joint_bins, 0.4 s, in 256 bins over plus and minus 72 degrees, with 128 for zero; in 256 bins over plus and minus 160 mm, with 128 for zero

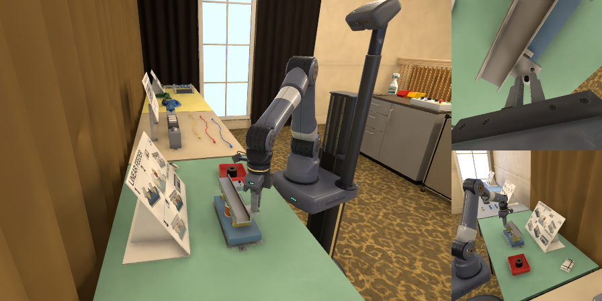R joints -28 34 79 0 67 -98, 481 223 121, 0 0 -100, -81 -58 0, 15. Torso joints 492. Base. Camera 900 779 586, -45 -81 -38, -88 48 2

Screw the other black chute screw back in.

128 128 128 128 128 43 34 128 128 128 128
